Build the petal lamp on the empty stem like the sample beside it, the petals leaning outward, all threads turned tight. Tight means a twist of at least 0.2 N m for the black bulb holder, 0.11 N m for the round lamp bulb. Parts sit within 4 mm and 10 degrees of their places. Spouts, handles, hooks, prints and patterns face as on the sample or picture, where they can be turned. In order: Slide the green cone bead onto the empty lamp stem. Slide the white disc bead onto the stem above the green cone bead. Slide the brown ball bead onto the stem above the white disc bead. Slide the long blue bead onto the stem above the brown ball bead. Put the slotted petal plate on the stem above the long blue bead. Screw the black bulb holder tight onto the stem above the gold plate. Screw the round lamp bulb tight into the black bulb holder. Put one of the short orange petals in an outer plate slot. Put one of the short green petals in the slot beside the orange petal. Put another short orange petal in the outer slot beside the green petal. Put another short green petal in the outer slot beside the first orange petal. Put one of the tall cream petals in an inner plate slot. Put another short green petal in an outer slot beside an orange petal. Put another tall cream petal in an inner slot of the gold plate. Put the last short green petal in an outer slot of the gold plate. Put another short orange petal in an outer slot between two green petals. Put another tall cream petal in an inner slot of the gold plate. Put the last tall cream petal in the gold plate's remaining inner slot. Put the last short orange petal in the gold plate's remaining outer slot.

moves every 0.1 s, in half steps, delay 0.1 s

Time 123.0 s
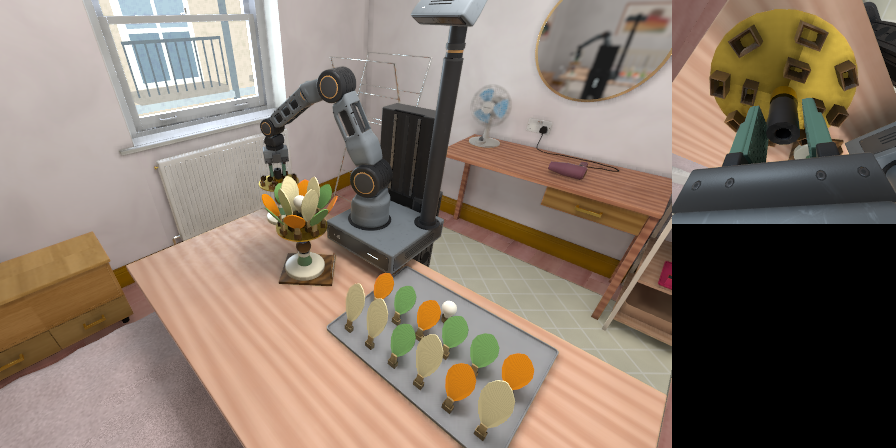C532 R441639567499600500590501544038e503547528

R500500500500390500500
R500500500500390500500
R500500500500390500500
R500500500500388500500
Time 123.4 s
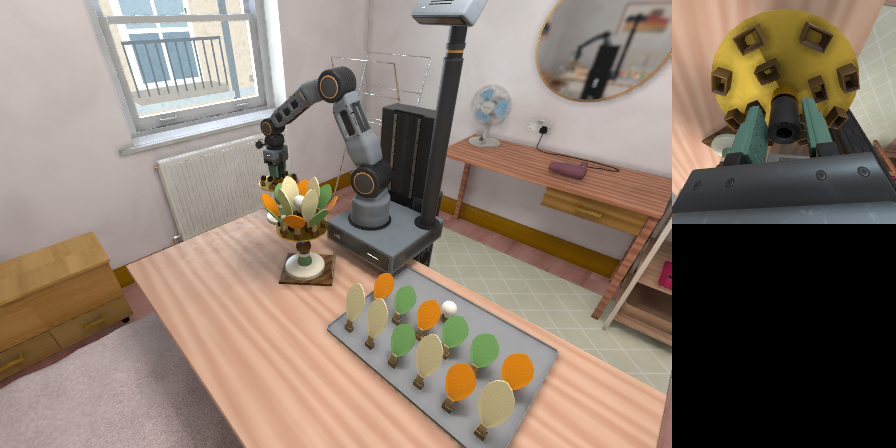C532 R441639567499600500528500596038e503547528

R500500500500388500500
R500500500500390500500
R500500500500390500500
R500500500500390500500
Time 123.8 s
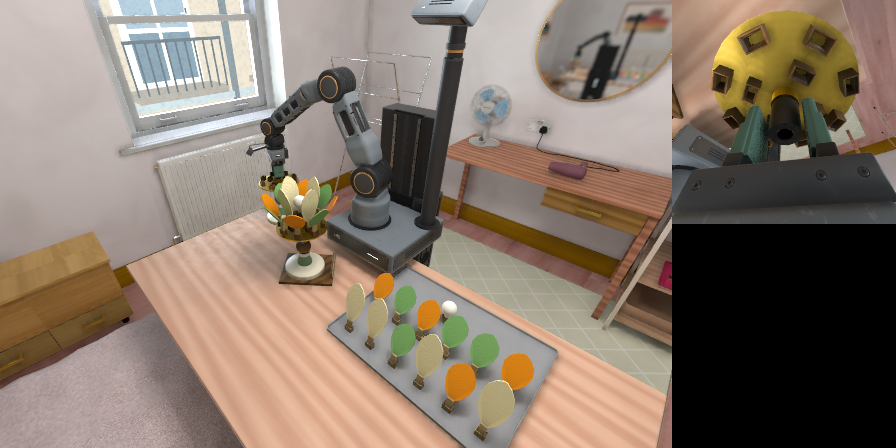C532 R441640567499600499448500585038e503547528

R500500500500390500500
R500500500500388500500
R500500500500388500500
R502500501500390500500
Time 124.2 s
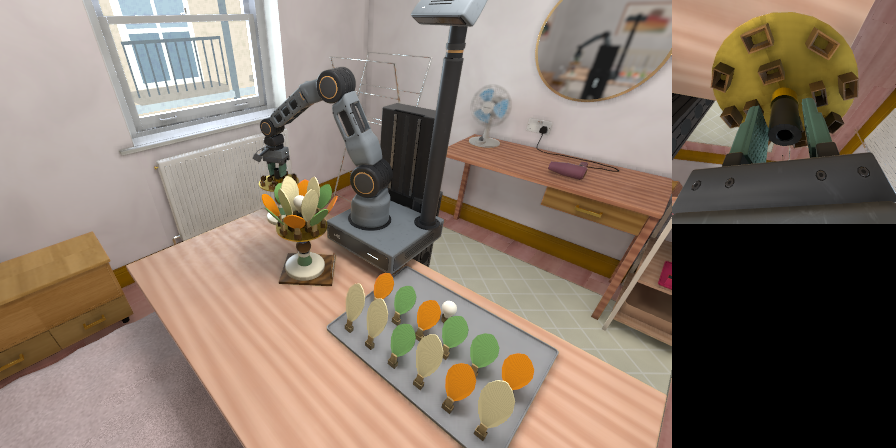C532 R441640567500600499402500518038e503547528

R503500499500390500500
R501498498500390500500
R500498500500398500500
R499500502500436500500
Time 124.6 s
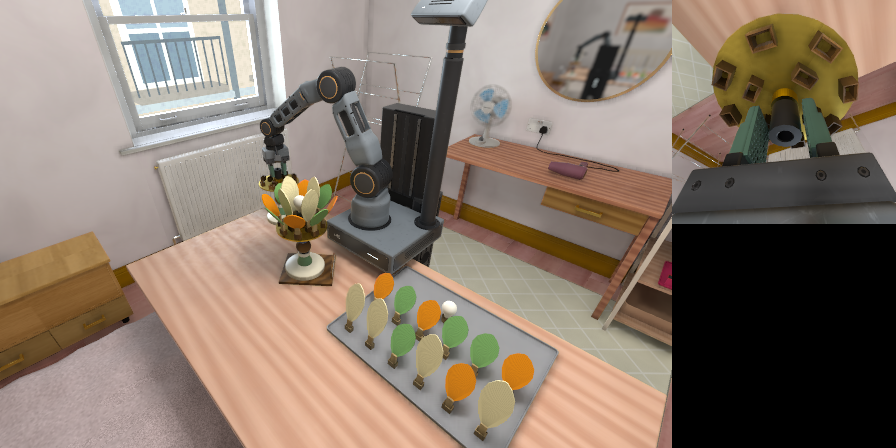C532 R441639567500600500419500441038e503547528

R500500500500476500500
hold
R500500500500502500462
R500500500500502500500
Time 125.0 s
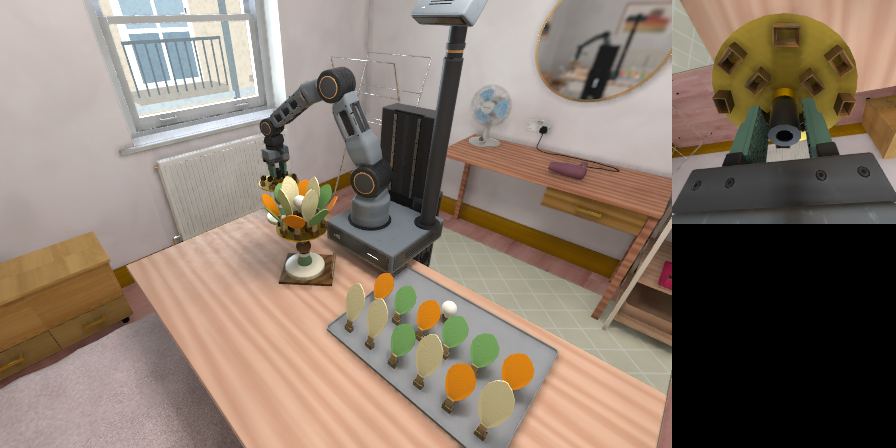C532 R441639567501600500425501433038e503547528

hold
R500500500
hold
hold
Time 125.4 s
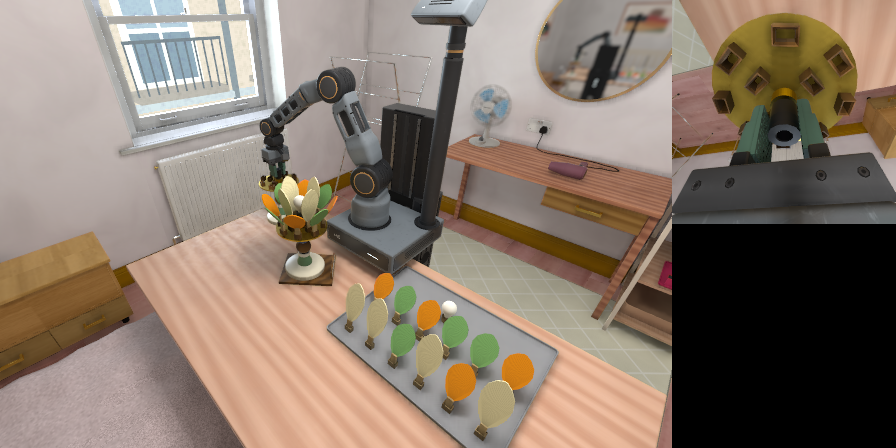C532 R441639567501600500425501433029e503547528

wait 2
R500500500500546500500
R500500500500592500500
R500500500500610500500
R502500501500610500500
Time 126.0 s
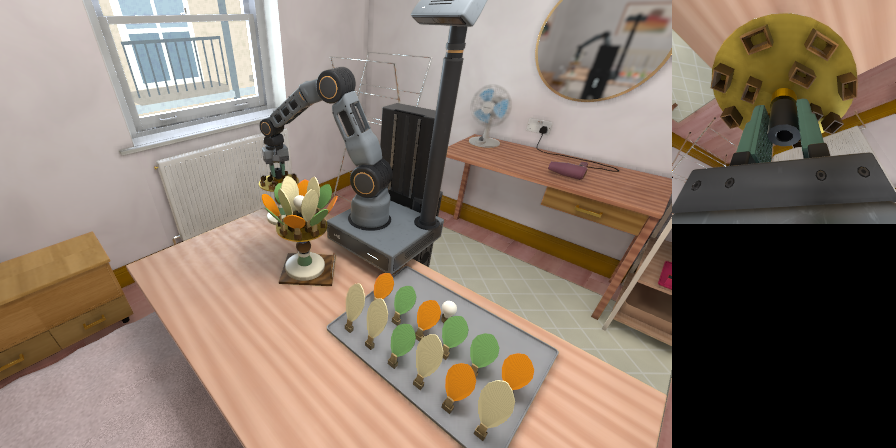C532 R441639567500600500402500482029e503547528

R502500501500610500500
R502500501500610500500
R502500501501612498500
R504500501501612498500
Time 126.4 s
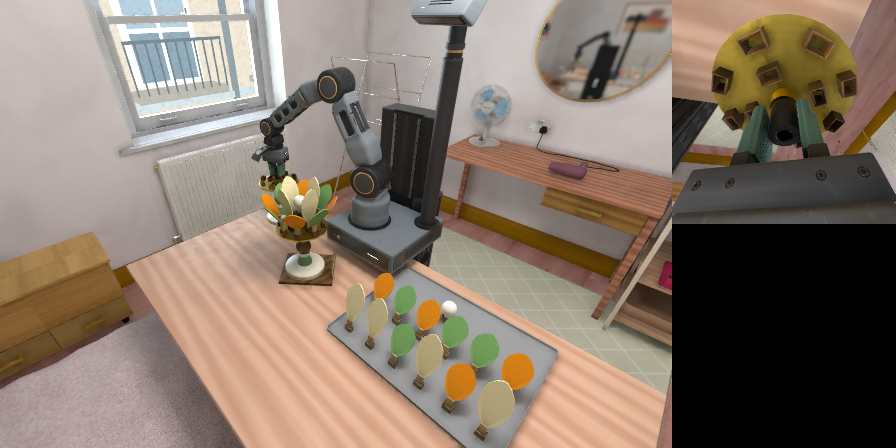C532 R440640567500600499421500561029e503547528

R504500500500610500500
R504500500501610498500
R504500500501610498500
R504500500501610498500
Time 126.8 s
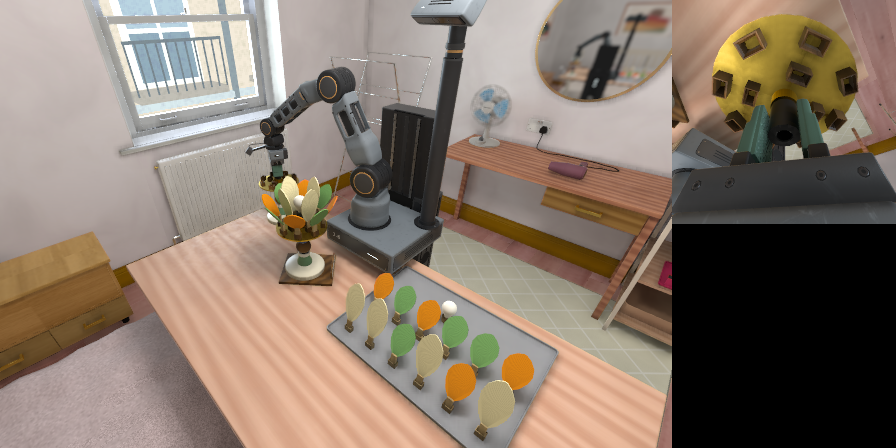C532 R440640568499600500491500600029e503547528

R505500498501610498500
R505500498501610498500
R505500498501610498500
R505500498499610497500
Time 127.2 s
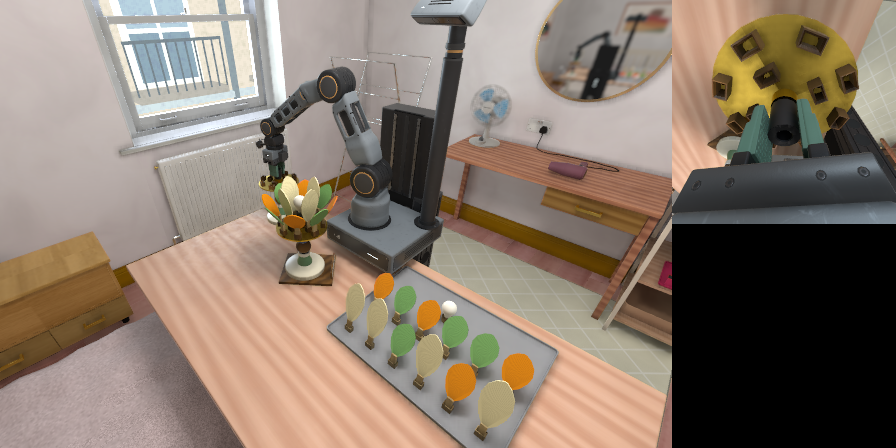C532 R440640568498600500568501574029e503547528

R506500496499612497500
R504500495501612498500
R504500495498610499500
R504500495498610499500
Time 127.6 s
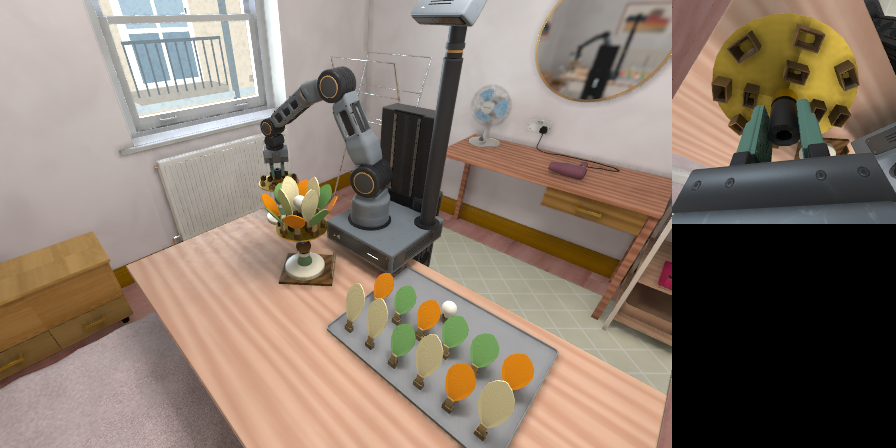C532 R441640568498600501600502499029e503547528

R502500494499610497500
R501500496498610499500
R501500496500610500500
R501500496500610500500
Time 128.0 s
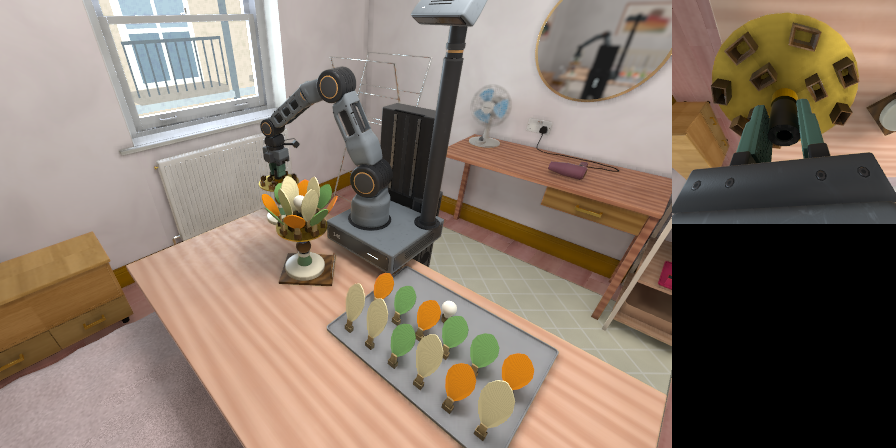C532 R441640568500600502566502425029e503547528

R500500496498610499500
R500500496500610500510
R499500497500612500509
R499500497498604499500
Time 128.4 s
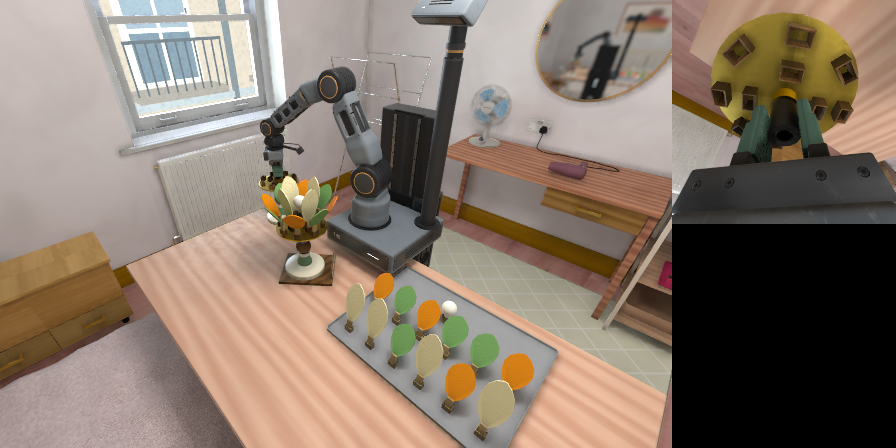C532 R441640568500600501489501401029e503547528

R499500497500564500500
R500500500500522500500
hold
hold
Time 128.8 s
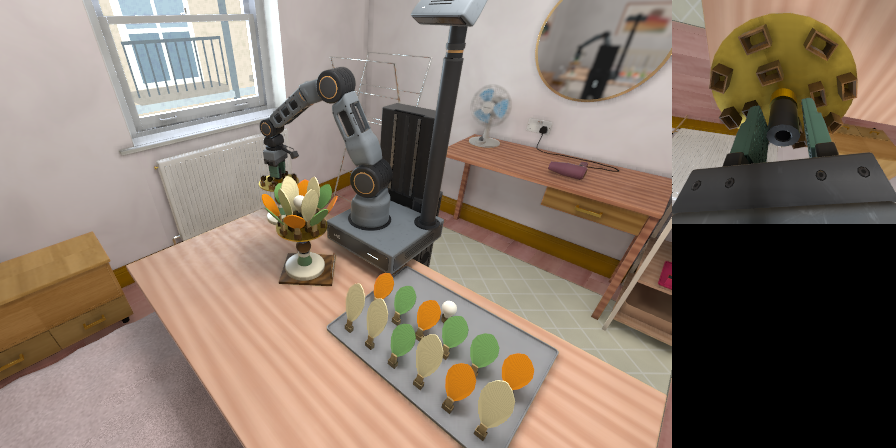C532 R441640567500600500461501408038e503547528

hold
hold
R500500500500454500500
R500500500500408500500
R500500500500390500500
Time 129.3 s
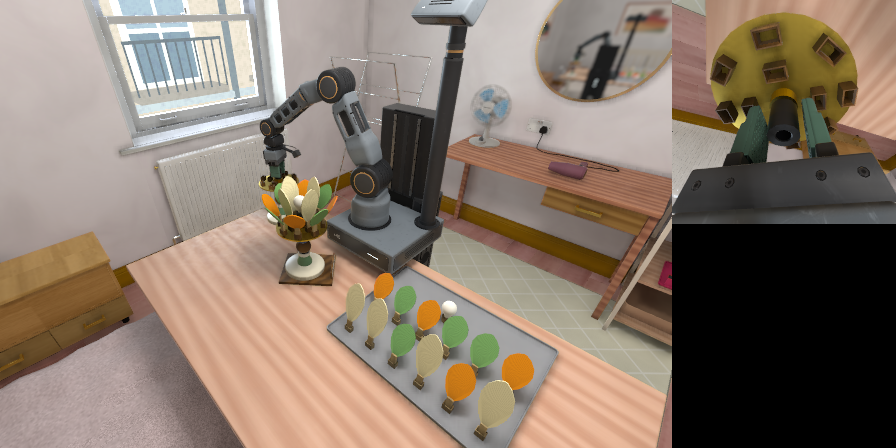C532 R441640567500600501494501400038e503547528

R500500500500388500500
R500500500500390500500
R500500500500390500500
R500500500500390500500
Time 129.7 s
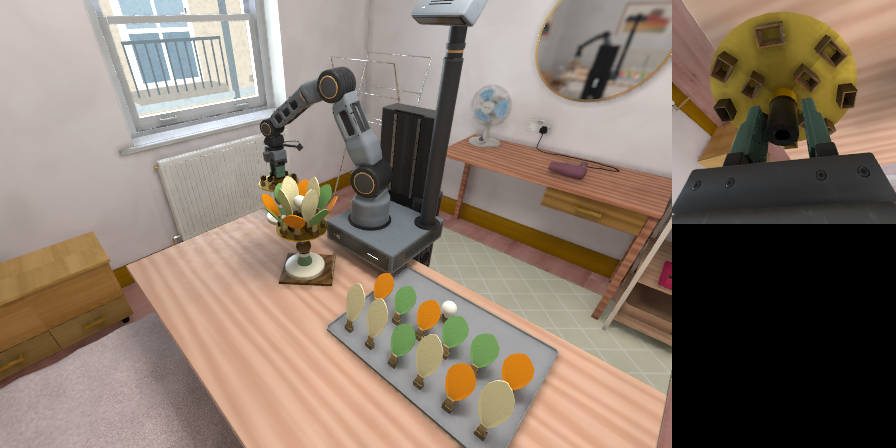C532 R441640567500600501570501429038e503547528

R500500500498390499500
R500500500498390499500
R500500500500388500500
R500500500499388502500
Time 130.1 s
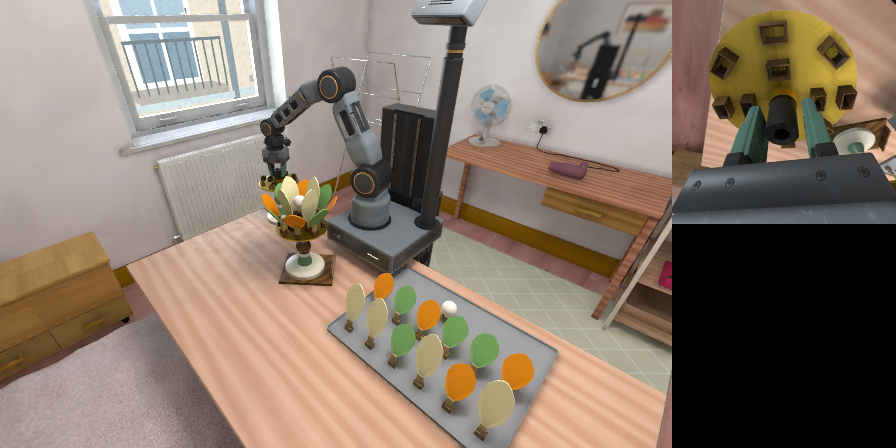C532 R441640567499600501600501504038e503547528

R500500500500390500500
R500500500500390500500
R498500499500390500500
R500500500500390500500
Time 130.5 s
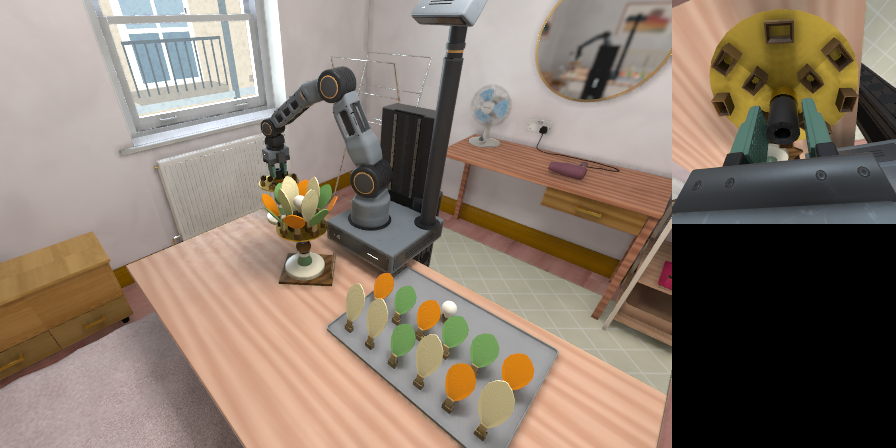C532 R441640567499600500564501577038e503547528

R500500500500390500500
R500500500498390499500
R500500500500388500500
R500500500500388500500
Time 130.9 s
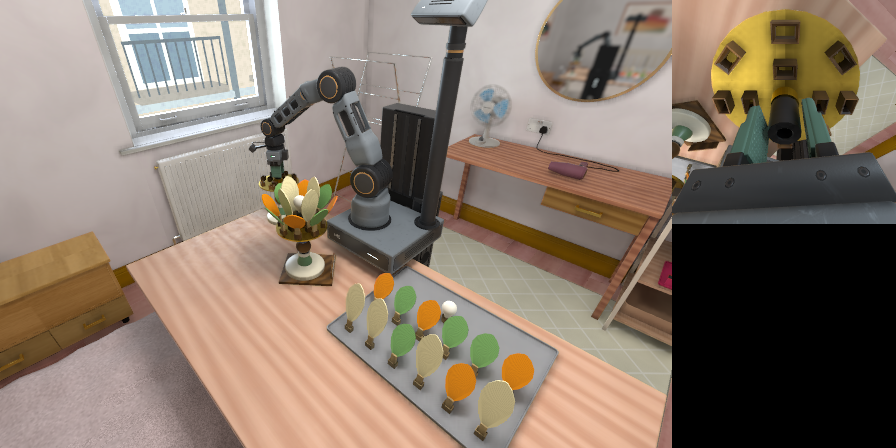C532 R441640567499600499486501599038e503547528

R501498498500390500500
R500500500500390500500
R500500500500390500500
R500500500500390500500
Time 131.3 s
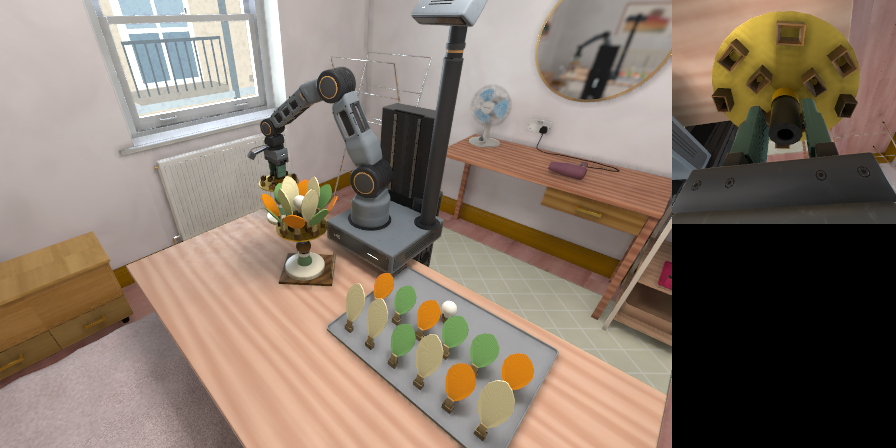C532 R441640567500600499417500556038e503547528

R500500500500390500500
R500500500500390500500
R500500500500390500500
R500500500500388500500
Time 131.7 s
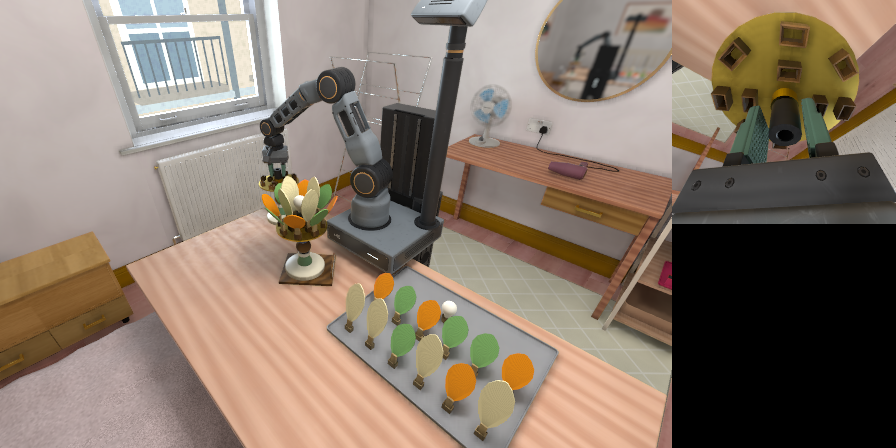C532 R441640567501600500403500477038e502547528

R500500500500396500500
R500500500500436500500
hold
hold
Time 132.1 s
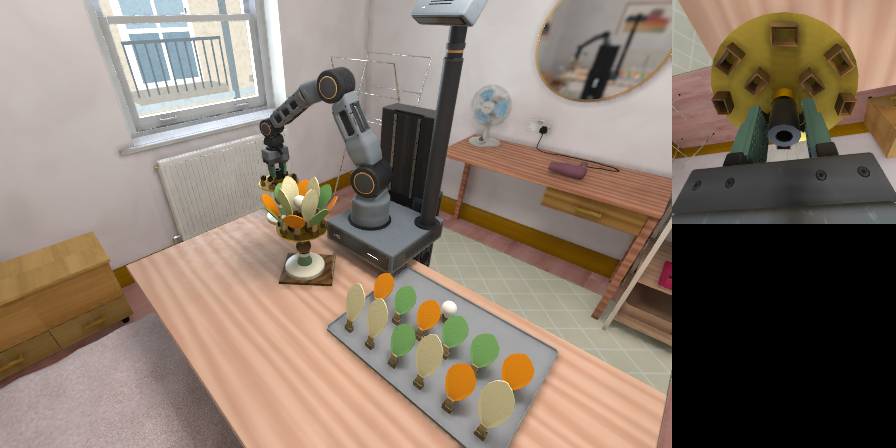C532 R441640567501600500426501433038e502547528

R500500500500500500462
hold
hold
hold
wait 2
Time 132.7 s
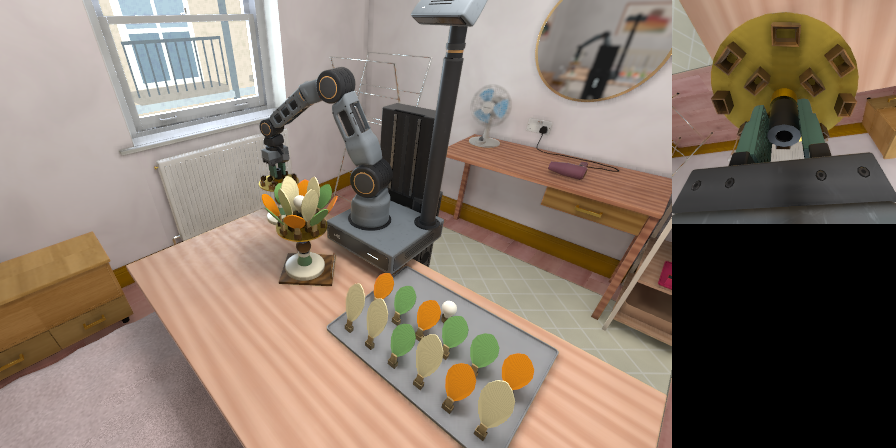C532 R441640567501600501426501433029e502547528

hold
hold
R500500500500546500500
R500500500500592500500
R500500500500610500500
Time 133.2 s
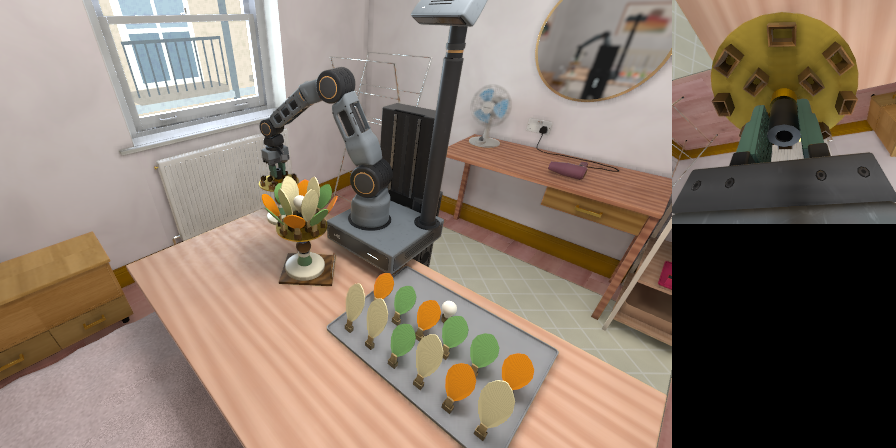C532 R441640567501600500412501452029e502547528

R502500501500610500500
R502500501500610500500
R502500501500612500500
R503500499500612500500
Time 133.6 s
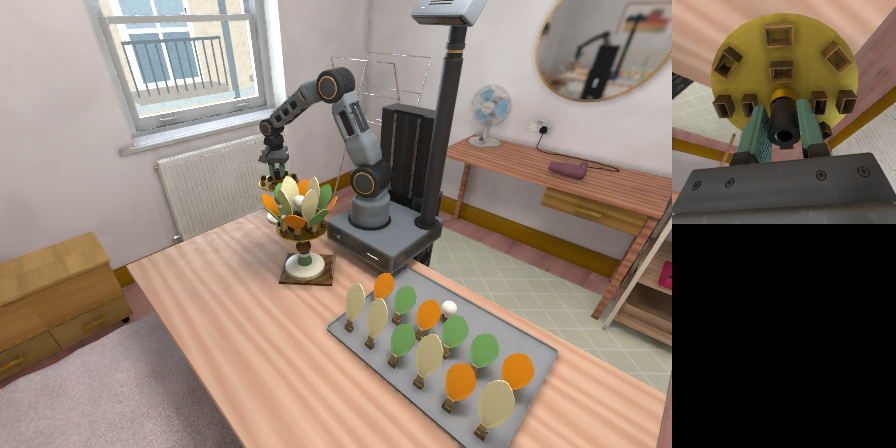C532 R441640567500600499405500533029e502547528

R503500499500610500500
R503500499500610500500
R504500500501610498500
R504500500501610498500
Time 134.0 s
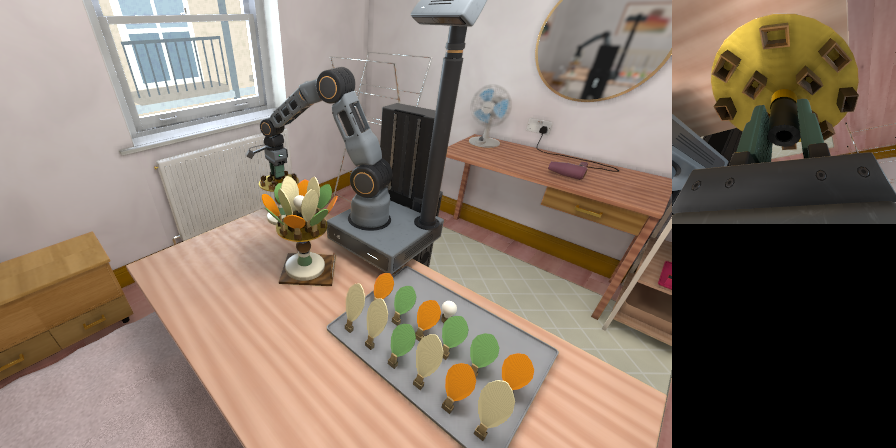C532 R440640567499600499461500592029e503547528

R504500500501610498500
R505500498501612498500
R505500498501612498500
R505500498501610498500
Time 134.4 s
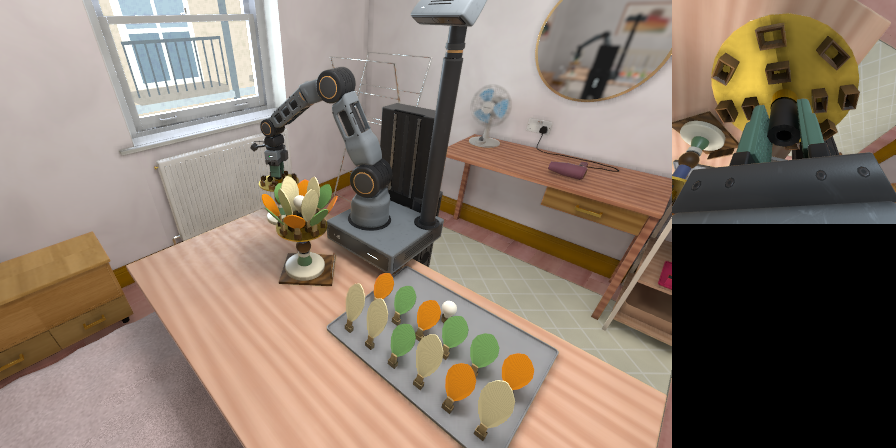C532 R440640568498600500542501591029e503547528

R503500497501610498500
R503500497501610498500
R503500497501610498500
R503500497501610498500
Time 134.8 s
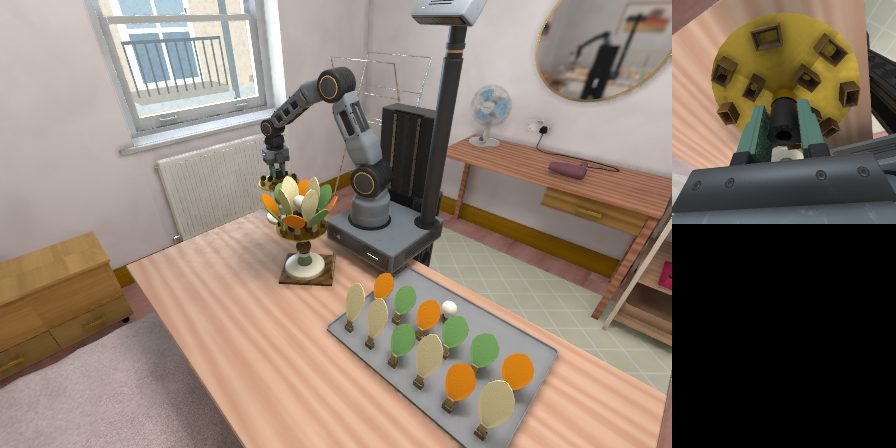C532 R440640568498600501595501530029e503547528

R503500497499610497500
R503500497499610497500
R501500496498612499500
R501500496498612499500
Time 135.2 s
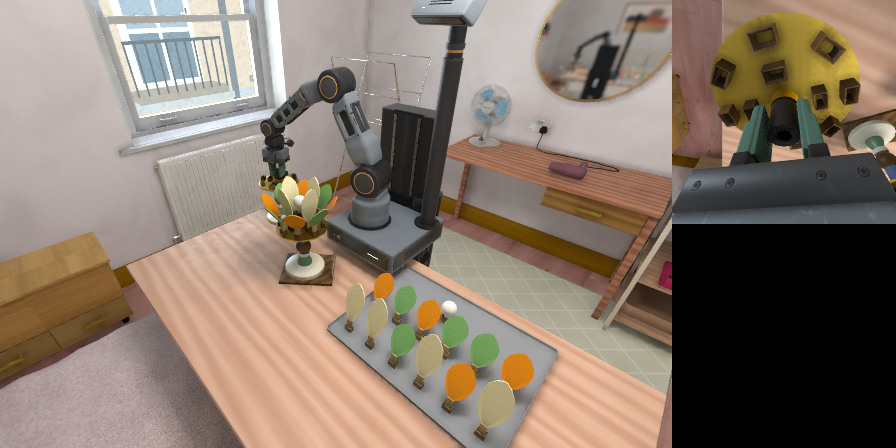C532 R441640568499600501586502449029e503547528

R501500496498610499500
R501500496498610499500
R501500496498610499510
R501500498500610500509
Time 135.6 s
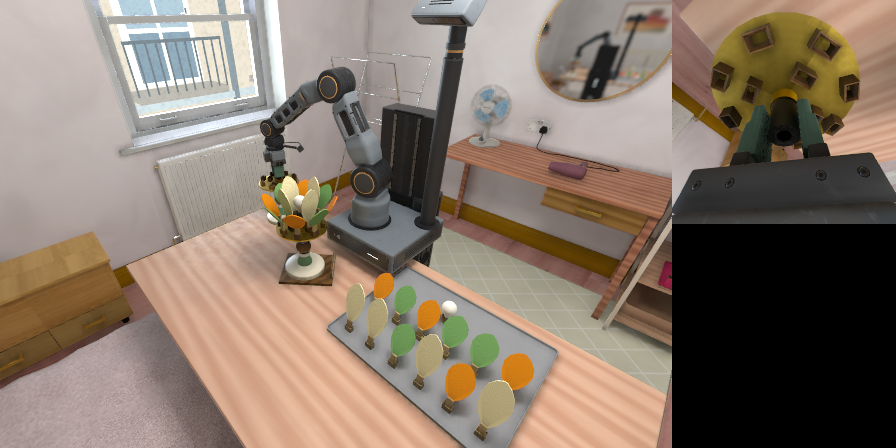C532 R441640568500600501520501402029e503547528

R501500498500602500500
R501500498498564499500
hold
R500498500500504500500
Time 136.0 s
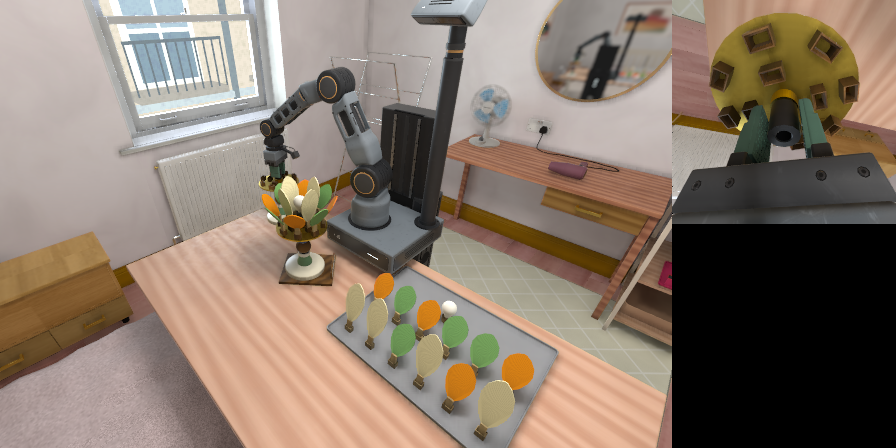C532 R441640567501600500462500408038e502547528

hold
hold
hold
R500500500500452500500
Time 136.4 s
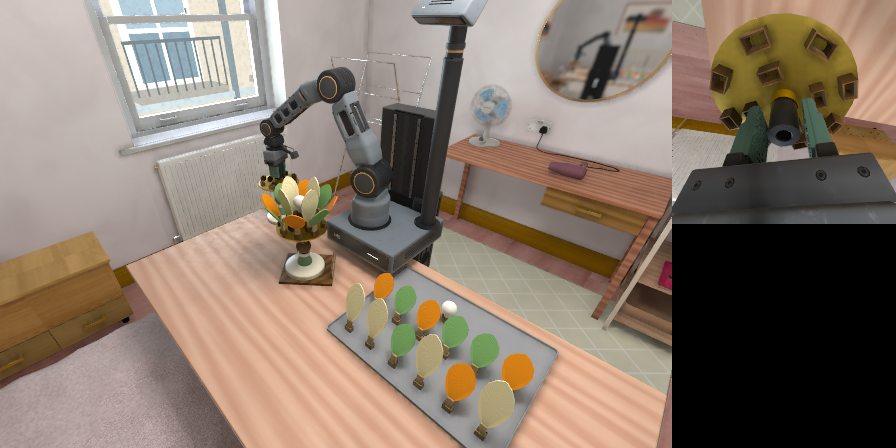C532 R441640567501600500461501408038e503547528

R500500500500406500500
R500500500500390500500
R500500500500390500500
R500500500500390500500
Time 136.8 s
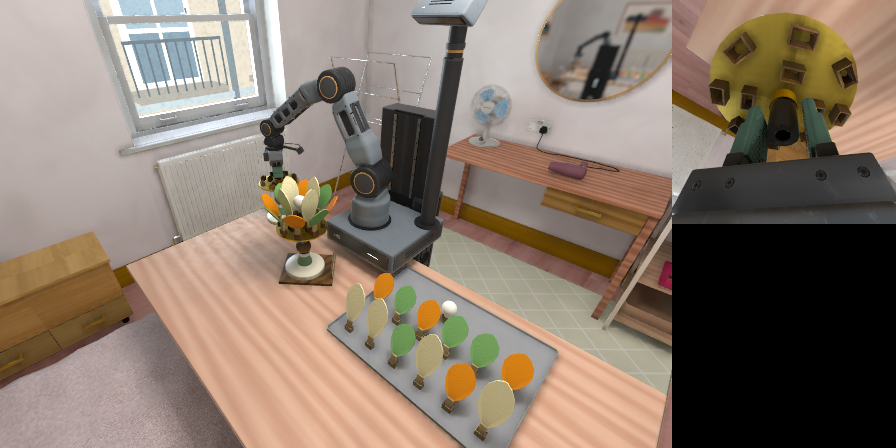C532 R441640567500600501535501406038e503547528

R498500499500390500500
R498500499500390500500
R500500500498390499500
R500500500498388499500
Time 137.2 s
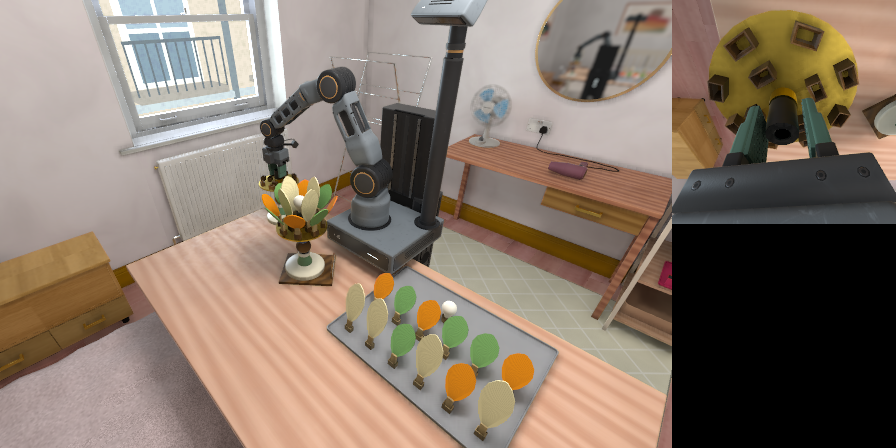C532 R441640567500600501593501463038e503547528

R500500500499388502500
R500500500499390502500
R500500500500390500500
R500500500501390498500
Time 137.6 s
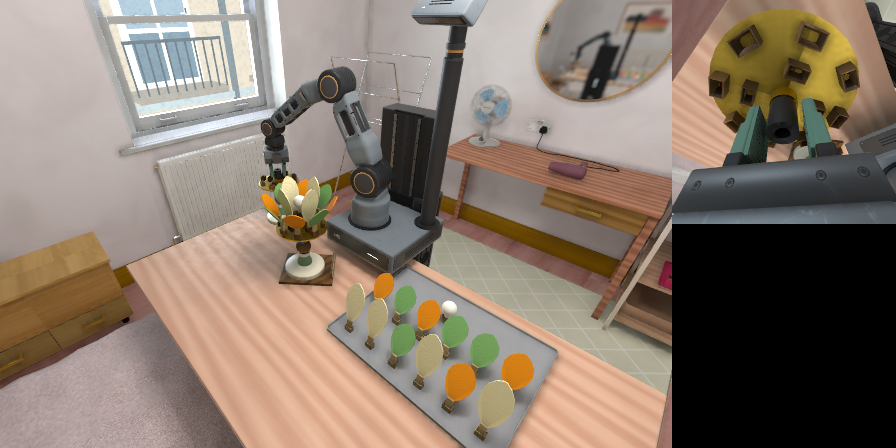C532 R441640567498600500590501544038e503547528

R500500500500390500500
R500500500500390500500
R500500500500390500500
R500500500500388500500
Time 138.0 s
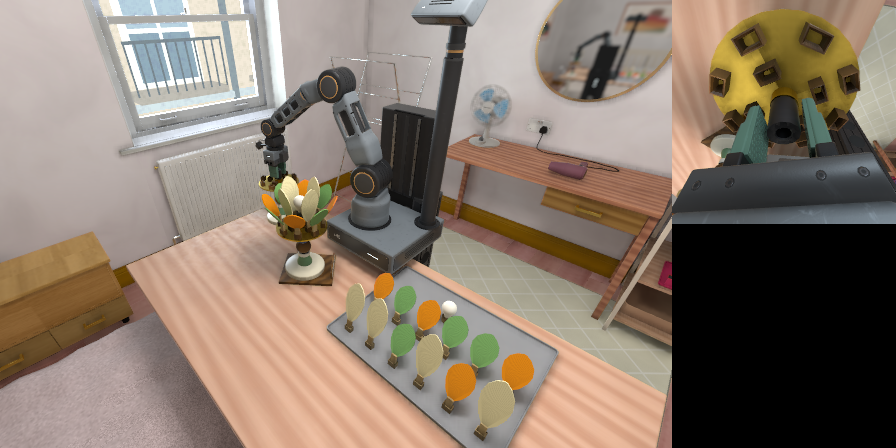C532 R441640567499600500528500596038e503547528

R500500500500390500500
R500500500500390500500
R500500500500388500500
R500500500500388500500
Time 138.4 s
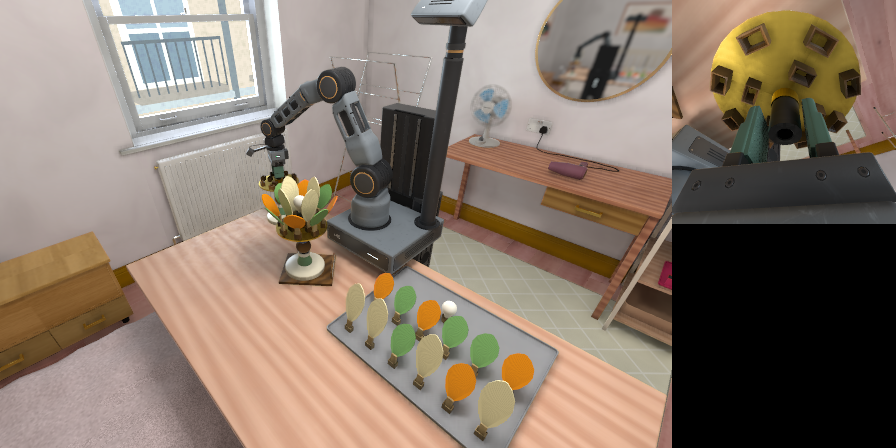C532 R441640567499600499447500585038e503547528

R500500500500390500500
R500500500500390500500
R500500500500390500500
R500498500500390500500
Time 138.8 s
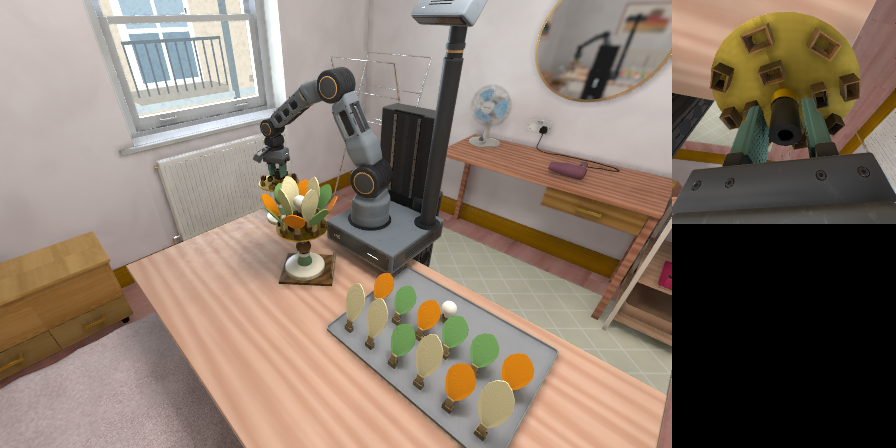C532 R441640567500600500402500518038e502547528

R500498500500390500500
R500500500500390500500
R500500500500396500500
R500500500500436500500
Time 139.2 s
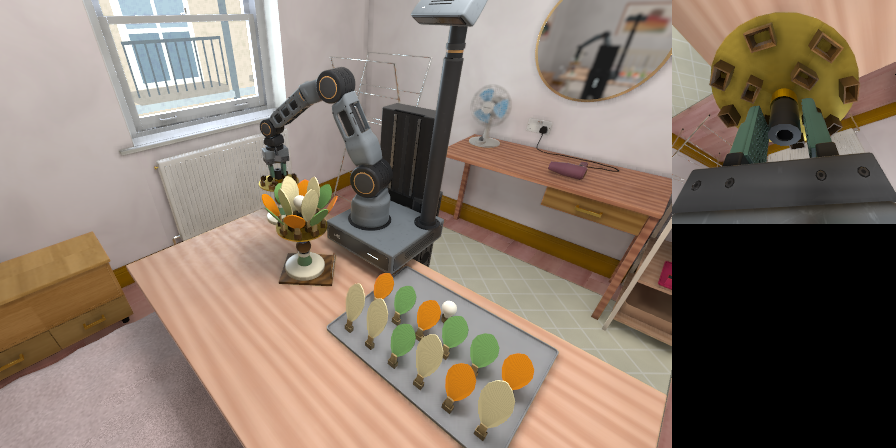C532 R441640567500600500419500441038e502547528

R501500498500478500500
hold
R500500500500500500462
hold
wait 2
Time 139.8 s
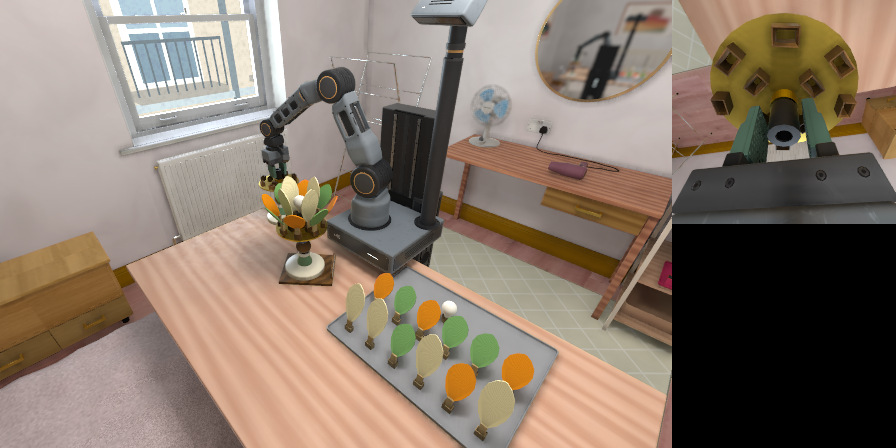C532 R441640567500600500426501433038e502547528

hold
hold
hold
hold
R500500500500546500500
